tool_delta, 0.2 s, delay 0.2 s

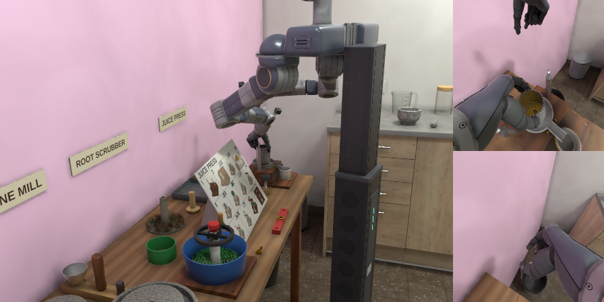R 60 474 2035, -53 84 11, 22 0 98, 18, tips 15 23 124, 15 70 125, 6 43 74, -10 40 66, -22 39 60. L 150 568 1816, 30 92 24, 63 0 -78, 59, tips 15 -10 124, 24 -84 126, 6 -84 125, -11 -43 56, -22 -42 51. Base. Camera 725, -1 30 95, 100 4 0

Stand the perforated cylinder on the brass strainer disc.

R500500500500500500499t499500500i500500500m499500500l500500500 L497500508500500500486t501482498i499509499m500510499r500500500l500500500 B500500500
